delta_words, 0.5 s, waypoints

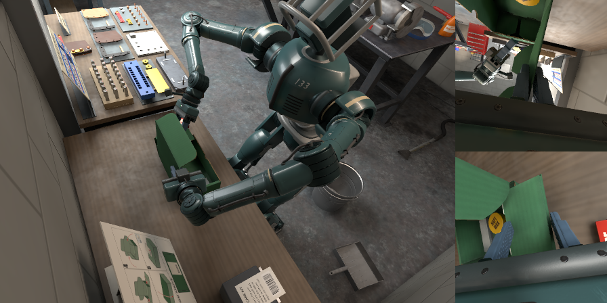R -91 790 718, -33 76 -56, -43 41 81, 59. L -64 711 503, -33 42 84, -93 2 -38, 8. Base. Camera 1647, 10 77 64, 99 -13 0

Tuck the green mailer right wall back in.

R right 14 down 7 near 34 tipaway 8 tipleft 4 close 6 L near 1 tipaway 0 close 8 B500500500
